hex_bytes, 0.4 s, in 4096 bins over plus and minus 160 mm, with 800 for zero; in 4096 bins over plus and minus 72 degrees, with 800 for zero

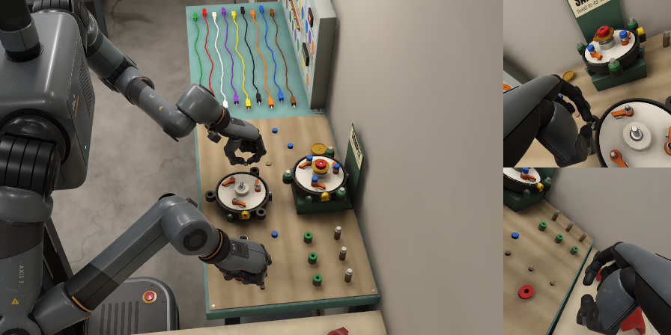R -4 1031 646, 0 100 0, 99 0 11, 4, tips 17 31 108, 25 61 109, 6 44 75, -13 40 67. L -5 1075 1000, 4 98 -17, -91 -3 -40, 0, tips 16 -34 108, 25 -55 110, 6 -45 63, -13 -42 56. Base. Camera 1148, 1 74 67, 100 -1 0

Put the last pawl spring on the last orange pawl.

800800800800800800F4D80080080080080080080080080080080080086E9A48717E67FD8ACFFF800800800800800800800800800800800800800800800
